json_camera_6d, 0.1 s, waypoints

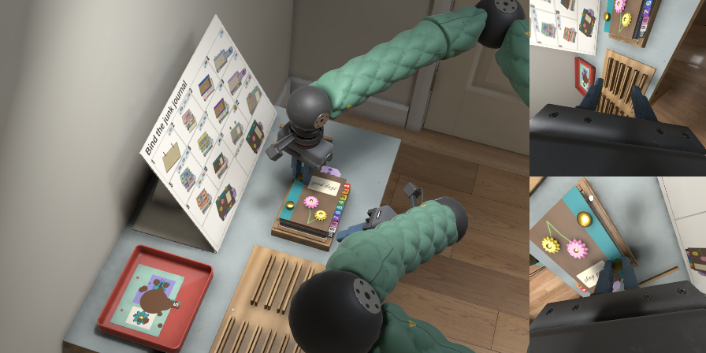R 79 -3 1891, -3 63 78, -79 -50 37, 17. L 169 132 1691, -69 26 68, 65 63 42, 50. Base. Camera 1524, 3 -63 -78
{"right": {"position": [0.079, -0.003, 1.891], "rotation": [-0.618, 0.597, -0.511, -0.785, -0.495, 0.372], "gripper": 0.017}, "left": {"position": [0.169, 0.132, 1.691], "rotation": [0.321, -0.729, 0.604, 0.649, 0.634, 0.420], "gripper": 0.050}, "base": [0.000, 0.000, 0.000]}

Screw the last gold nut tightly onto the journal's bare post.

{"right": {"position": [0.079, -0.003, 1.891], "rotation": [-0.525, 0.649, -0.551, -0.851, -0.423, 0.312], "gripper": 0.026}, "left": {"position": [0.169, 0.133, 1.691], "rotation": [0.319, -0.732, 0.602, 0.647, 0.633, 0.426], "gripper": 0.050}, "base": [0.000, 0.000, 0.000]}
